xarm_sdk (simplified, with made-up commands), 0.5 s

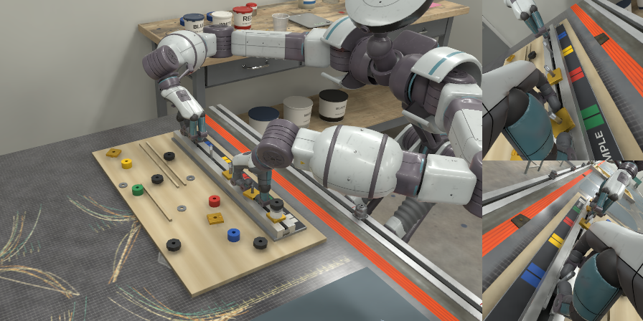R 696 -203 46, 0 7 -100, -9 99 7, 0, tips 24 44 133, 27 70 135, 9 55 79. L 698 124 41, 0 -4 -100, -10 99 -4, 25, tips 24 -26 133, 25 -89 135, 9 -54 93. Base. Camera 1296 1041 806, -45 -73 -52, -85 52 1
right.set_servo_cartesian([696.2, -203.5, 46.2, 176.2, 0.4, -174.6])
right.set_gripper_position(0)
right.move_thumb(24.1, 44.2, 133.0)
right.move_index(27.4, 70.0, 135.3)
right.move_middle(8.8, 55.2, 78.9)
left.set_servo_cartesian([697.9, 123.9, 40.6, -178.0, -0.3, -174.0])
left.set_gripper_position(181)
left.move_thumb(23.7, -25.7, 133.4)
left.move_index(24.8, -88.8, 135.4)
left.move_middle(8.7, -54.1, 93.2)
base.move(0.0, 0.0, 0.0)

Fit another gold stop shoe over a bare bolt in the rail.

right.set_servo_cartesian([696.5, -203.5, 46.0, 176.1, 0.5, -174.6])
right.set_gripper_position(66)
right.move_thumb(24.0, 36.2, 133.0)
right.move_index(26.4, 79.3, 135.3)
right.move_middle(8.8, 52.8, 88.9)
left.set_servo_cartesian([697.7, 124.0, 39.1, -177.8, -0.3, -174.0])
left.set_gripper_position(171)
left.move_thumb(24.9, -27.4, 133.1)
left.move_index(24.6, -88.9, 135.4)
left.move_middle(8.7, -54.4, 94.1)
